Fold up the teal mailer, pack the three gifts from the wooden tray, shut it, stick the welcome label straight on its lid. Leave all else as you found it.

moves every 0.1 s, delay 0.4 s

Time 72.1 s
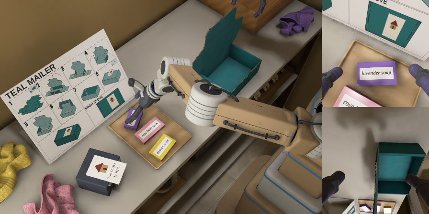C555 R584733533474594477574504432090t500447646i500553647e649667512 L476768436448584514526500597098t500558646i500443647e531684380

hold
hold
R505500497 L503498500
hold
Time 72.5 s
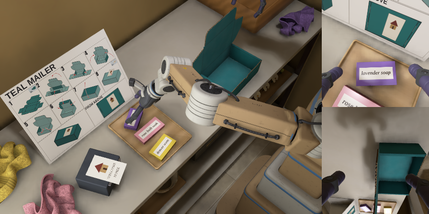C555 R584733533474594477574504432090t500447646i500553647e649667512 L476768436448584513525500597098t500558646i500443647e531685380

R504499498 L502497500
hold
hold
Rt500504500i500496500 L502509499
Rt500512500i500488500 L502520498
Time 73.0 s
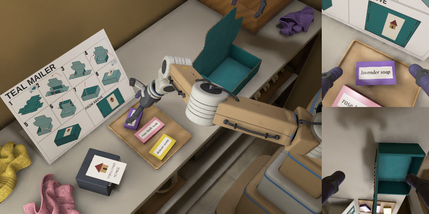C555 R585733533474594477574504432090t500447646i500553647e650667513 L477768436448584513525500597098t500558646i500443647e531685380

Ri500488500 L502529498
Ri500488500 L502534498
Rt500504499i500488500 L502527498
Rt500503500i500488500 L502517499
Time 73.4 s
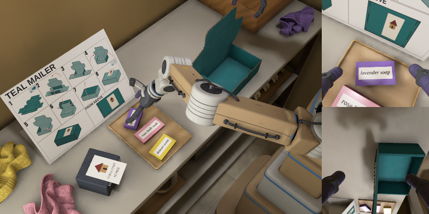C555 R585733533474594477574504432088t500448646i500552646e650667513 L477769436448584513525500597098t500558646i500443647e531686381

Rt500509500i500488500 L502508499
Rt500512500i500490500
Rt500512500i500495500
Rt500501500
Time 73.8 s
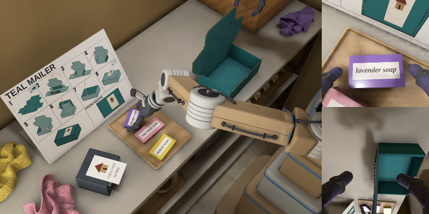C555 R584733533474594477574504432062t500459646i500537647e650667513 L477783436448584513525500597098t500558646i500443647e531694383

Rt500507498i500487497 Lt500498500i500502500
Rt500502500i500499500 Lt500496500i500505500
Rt500511497i500487496 Lt500496500
Rt500502501i500504501 Lt500496500i500506500
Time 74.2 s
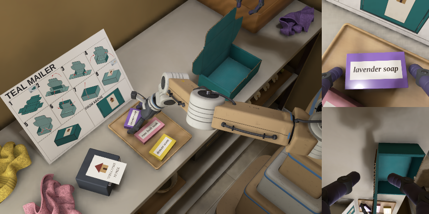C555 R585733533474594477574504432038t500471646i500525647e650667513 L477785436447584513525500597098t500558646i500443647e531695383

Rt500500501 Li500506500
Lt500497500i500506500
Lt500502500i500506500
Li500506500
